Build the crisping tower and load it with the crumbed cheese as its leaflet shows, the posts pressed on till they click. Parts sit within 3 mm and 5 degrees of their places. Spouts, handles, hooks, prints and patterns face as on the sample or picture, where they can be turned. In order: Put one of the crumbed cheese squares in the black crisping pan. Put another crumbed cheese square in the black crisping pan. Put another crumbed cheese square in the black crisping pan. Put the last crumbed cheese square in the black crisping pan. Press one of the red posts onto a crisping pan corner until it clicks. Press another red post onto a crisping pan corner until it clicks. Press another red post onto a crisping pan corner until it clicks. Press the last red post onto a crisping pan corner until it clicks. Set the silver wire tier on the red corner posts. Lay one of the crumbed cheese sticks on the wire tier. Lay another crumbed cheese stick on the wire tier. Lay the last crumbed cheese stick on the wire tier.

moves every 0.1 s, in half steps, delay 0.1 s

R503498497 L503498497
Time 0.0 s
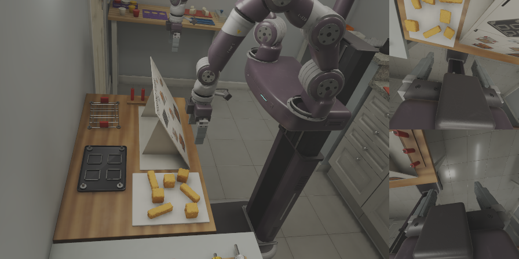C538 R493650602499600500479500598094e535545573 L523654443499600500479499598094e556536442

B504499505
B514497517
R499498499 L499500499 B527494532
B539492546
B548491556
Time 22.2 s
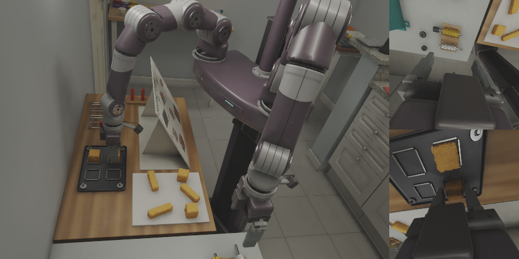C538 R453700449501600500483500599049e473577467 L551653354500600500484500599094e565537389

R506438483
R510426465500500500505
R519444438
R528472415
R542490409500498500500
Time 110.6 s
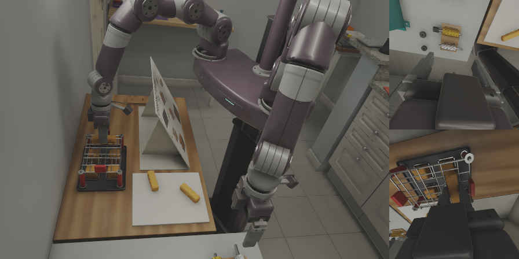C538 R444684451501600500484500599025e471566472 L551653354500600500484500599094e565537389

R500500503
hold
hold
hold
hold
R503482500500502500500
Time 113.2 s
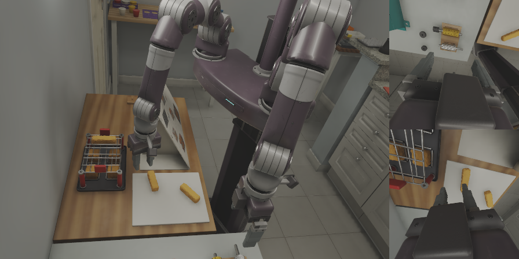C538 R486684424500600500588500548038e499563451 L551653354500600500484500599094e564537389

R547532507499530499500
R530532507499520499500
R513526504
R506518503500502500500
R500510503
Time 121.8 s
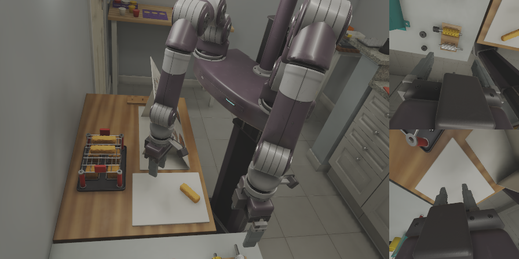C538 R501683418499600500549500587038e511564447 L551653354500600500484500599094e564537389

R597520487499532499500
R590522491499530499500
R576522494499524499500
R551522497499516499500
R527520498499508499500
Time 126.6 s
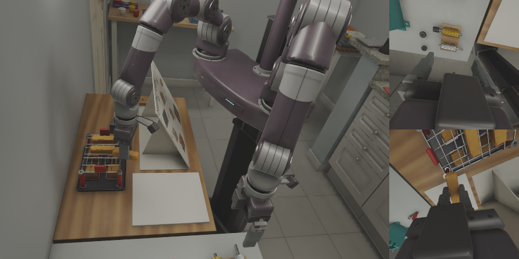C538 R463671423501600500503500600025e487560460 L551653354500600500484500599094e565537389

R422508516499472501500
R448512513500482503500
R472512509501490501500
R487506504
hold
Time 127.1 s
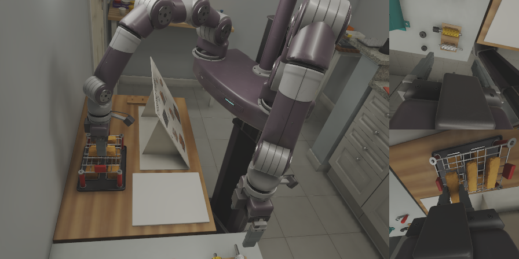C538 R448674425500600500484500599025e480566462 L551653354500600500484500599094e565537389

R501498501499500501500
hold
hold
hold
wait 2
R500512503
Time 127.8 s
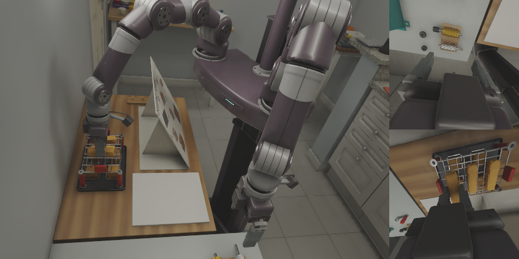C538 R448674425500600500484500599025e480566462 L551653354500600500484500599094e565537389

R500526503
R500532503
R501532504
R501526504
R500516503
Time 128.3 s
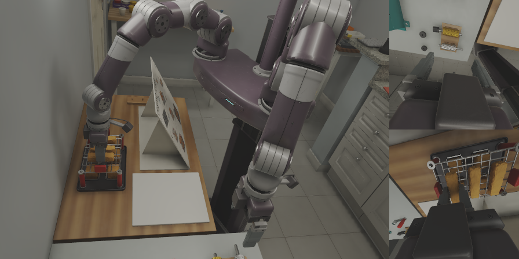C538 R448681425500600500484500599025e479572461 L551653354500600500484500599094e565537389

R501508501
R501502501500500500509
hold
hold
hold
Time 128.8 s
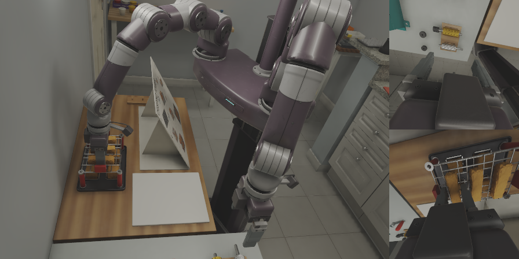C538 R448684425500600500484500599034e479574460 L551653354500600500484500599094e565537389

hold
hold
R501478504
R501456507
R504436524
R507426547500500500540
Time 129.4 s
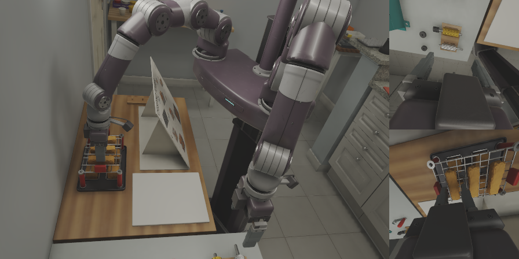C538 R448675427500600500484500599034e480566462 L551653354500600500484500599094e565537389

R510432572500500500540
R512442593500500500540
R513448600501500499519
R515450599
R515452593501500499500
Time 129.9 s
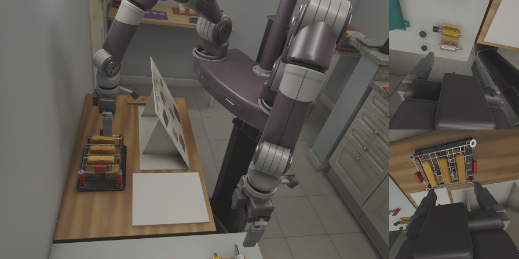C538 R450659450499600499484501599093e481545477 L551653354500600500484500599094e565537389

R513458583
R509470562
R506480540
R503490520
hold
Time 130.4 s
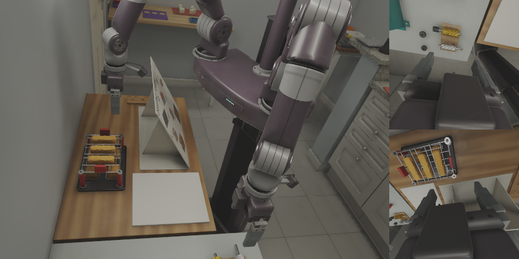C538 R452652464500600500484500599093e484537486 L551653354500600500484500599094e564537389

hold
hold
hold
hold
hold
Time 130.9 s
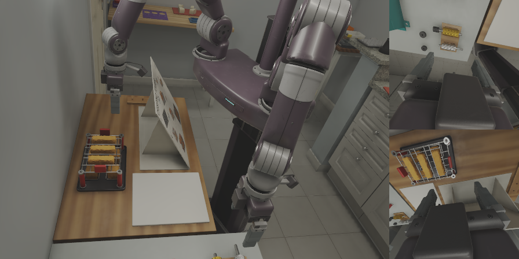C538 R452652464500600500484500599093e484537486 L551653354500600500484500599094e564537389

hold
hold
hold
hold
hold
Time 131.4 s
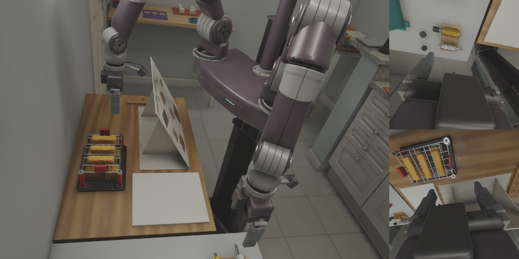C538 R452652464500600500484500599093e484537486 L551653354500600500484500599094e564537389

done
